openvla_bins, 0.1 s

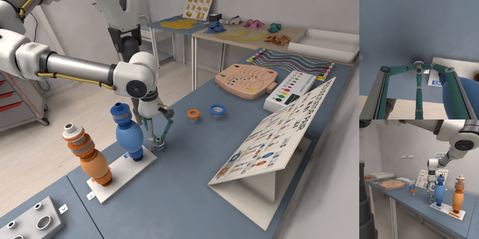R -83 79 657, 6 74 67, -92 31 -26, 15, tips 0 -15 199, 12 7 199, -11 7 199. Base. Camera 540, -6 -74 -67

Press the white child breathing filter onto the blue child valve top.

127 121 121 128 128 128 1 128 128 128 128 128 128 128 128 128 128 128 128
